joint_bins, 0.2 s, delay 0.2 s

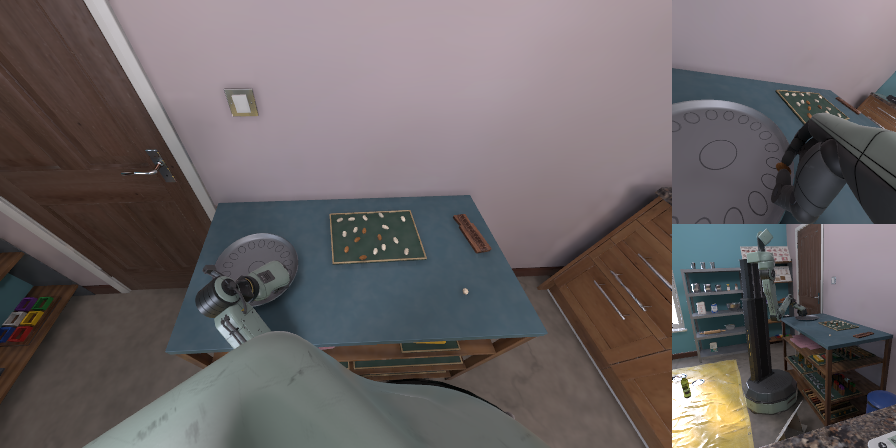R joints -101 8 113 -42 -107 80, 126 480 870, 2 20 -98, 99 12 4, 1, tips 22 42 129, 24 68 131, 8 54 78, -14 51 69. Torso joints 625. Base. Camera 74 63 1602, 37 53 -76, 82 -58 0

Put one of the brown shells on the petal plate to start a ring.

128 127 126 129 130 130 0 128 128 128 128 128 128 128 128 128 128 128 128 128 128 128 128
